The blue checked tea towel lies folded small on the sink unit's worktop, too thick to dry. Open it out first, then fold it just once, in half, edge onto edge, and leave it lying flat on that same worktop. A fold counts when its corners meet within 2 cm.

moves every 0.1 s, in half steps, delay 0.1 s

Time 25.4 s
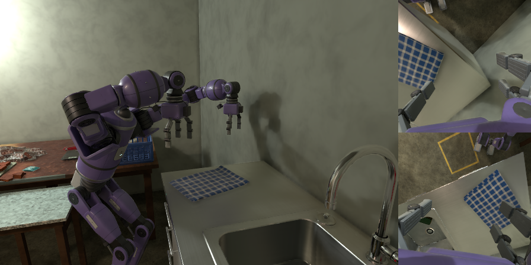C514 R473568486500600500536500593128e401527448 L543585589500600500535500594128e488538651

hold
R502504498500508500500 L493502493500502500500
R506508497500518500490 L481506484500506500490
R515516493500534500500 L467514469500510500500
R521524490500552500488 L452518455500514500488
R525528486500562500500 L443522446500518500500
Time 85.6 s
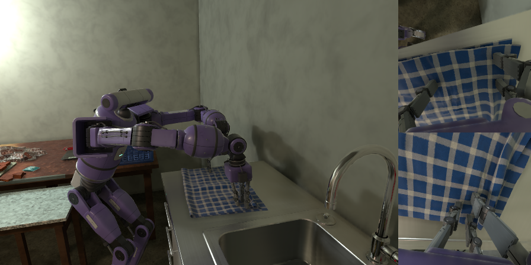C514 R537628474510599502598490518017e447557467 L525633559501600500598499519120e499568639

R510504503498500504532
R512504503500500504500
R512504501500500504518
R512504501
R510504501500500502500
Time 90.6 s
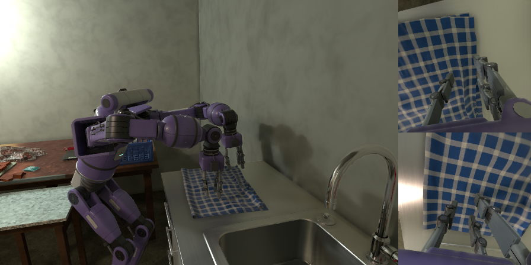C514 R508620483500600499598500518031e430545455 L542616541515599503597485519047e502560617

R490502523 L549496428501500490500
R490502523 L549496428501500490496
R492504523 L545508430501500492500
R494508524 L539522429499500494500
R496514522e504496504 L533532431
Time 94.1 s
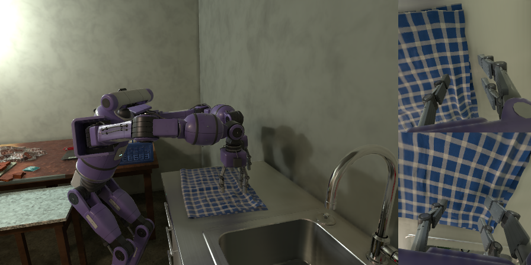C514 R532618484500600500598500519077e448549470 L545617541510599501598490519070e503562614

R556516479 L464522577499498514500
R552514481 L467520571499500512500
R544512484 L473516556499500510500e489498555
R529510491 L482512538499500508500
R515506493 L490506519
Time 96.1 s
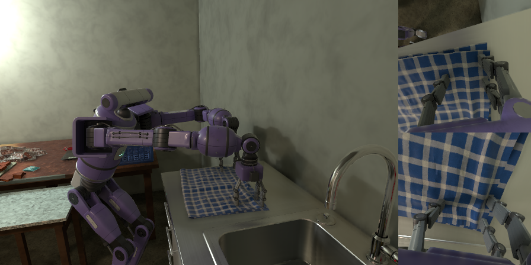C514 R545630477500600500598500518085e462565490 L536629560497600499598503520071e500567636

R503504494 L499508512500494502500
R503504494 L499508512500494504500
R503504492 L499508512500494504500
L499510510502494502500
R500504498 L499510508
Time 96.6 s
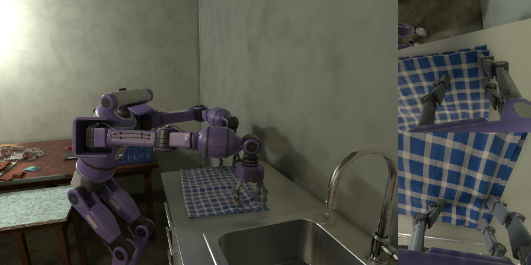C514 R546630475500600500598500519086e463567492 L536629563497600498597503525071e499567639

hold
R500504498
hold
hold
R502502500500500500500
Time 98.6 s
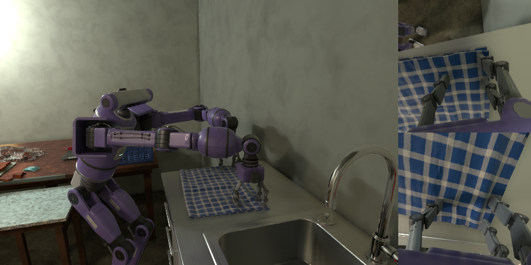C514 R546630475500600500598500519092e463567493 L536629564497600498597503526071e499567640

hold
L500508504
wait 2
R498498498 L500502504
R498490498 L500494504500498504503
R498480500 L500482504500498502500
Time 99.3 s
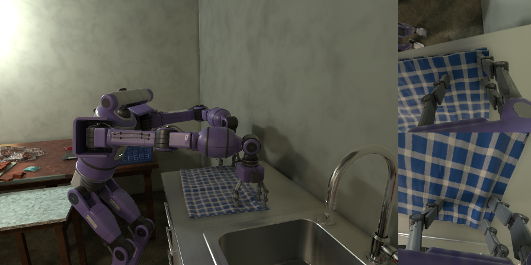C514 R546630474500600500598500519091e463567492 L536628564497600498596503526070e499567640

R496470502500500498509 L500470502500500500511
R488460499 L492460495
R478454494500500498515 L485454490500500500520
R468448495500500498500 L477446486502502500500
R458442494502500498511 L471442483502504498509
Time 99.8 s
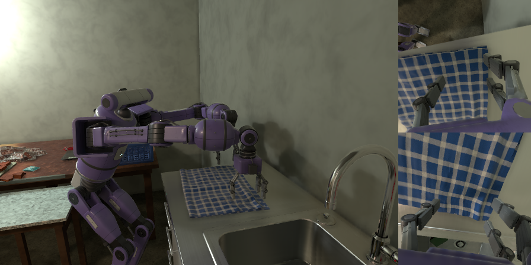C514 R543621474501600500598499519104e459559484 L534620564497600498596504527090e499564641

R452438493502500496500 L468436481
R450436493 L466434481500502498506e497464490
R452436495502500498500 L468436481500502498500
R456438496502500498500 L470440481500504498500
R464452495 L475454486
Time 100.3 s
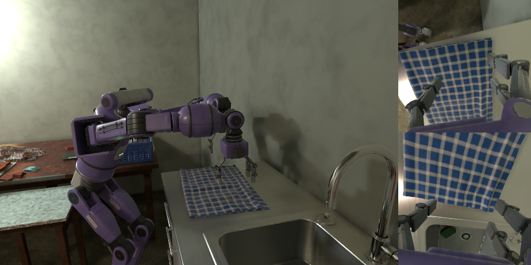C514 R531604473505600500598495519115e444545467 L526602559499600499597501524103e498555638

R474466495 L483466490
R488484499 L492484495
R498496500
hold
L500500500
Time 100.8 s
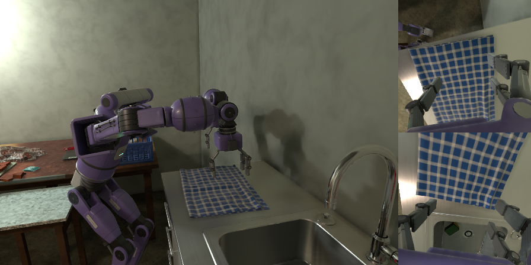C514 R525596472505600501598495519115e438541463 L521595556499600499597501523103e498552636

hold
hold
hold
hold
hold
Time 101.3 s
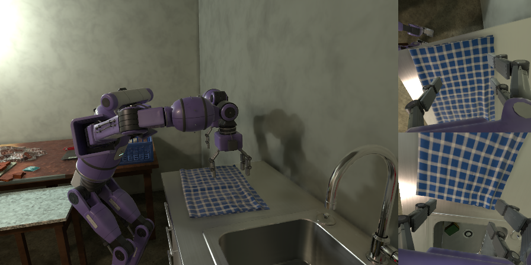C514 R525596472505600501598495519115e438541463 L521595556499600499597501523103e498552636

hold
hold
hold
hold
hold
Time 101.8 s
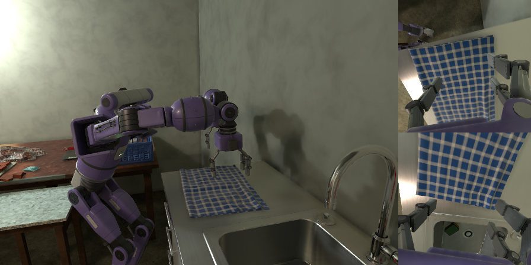C514 R525596472505600501598495519115e438541463 L521595556499600499597501523103e498552636

done
